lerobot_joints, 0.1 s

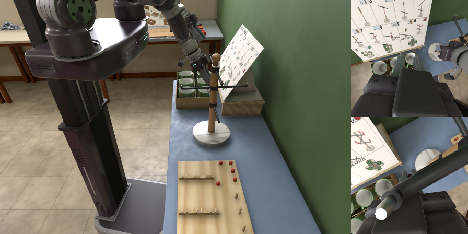R joints -66 69 27 48 -53 41 115, 376 238 216, 53 -10 -84, -12 -99 5, 12. L joints 71 30 33 111 -92 -45 8, 309 434 351, 68 -18 -71, -25 -97 1, 26. Torso joints 936. Base. Camera 446 -699 686, -20 79 -58, 97 22 -4
{"right_j1.pos": -66.1, "right_j2.pos": 68.9, "right_j3.pos": 27.4, "right_j4.pos": 47.9, "right_j5.pos": -53.0, "right_j6.pos": 41.0, "right_j7.pos": 114.7, "right_grip.pos": 13, "left_j1.pos": 71.3, "left_j2.pos": 30.2, "left_j3.pos": 33.1, "left_j4.pos": 111.1, "left_j5.pos": -91.8, "left_j6.pos": -45.0, "left_j7.pos": 8.4, "left_grip.pos": 28, "t1.pos": 935.8, "forward.pos": 0.0, "left.pos": 0.0, "turn_left.pos": 0.0}

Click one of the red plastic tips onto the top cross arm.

{"right_j1.pos": -66.1, "right_j2.pos": 67.1, "right_j3.pos": 28.0, "right_j4.pos": 49.7, "right_j5.pos": -52.3, "right_j6.pos": 39.7, "right_j7.pos": 112.9, "right_grip.pos": 0, "left_j1.pos": 71.3, "left_j2.pos": 30.2, "left_j3.pos": 33.2, "left_j4.pos": 111.2, "left_j5.pos": -91.7, "left_j6.pos": -45.0, "left_j7.pos": 8.3, "left_grip.pos": 28, "t1.pos": 936.0, "forward.pos": 0.1, "left.pos": 0.1, "turn_left.pos": 0.0}
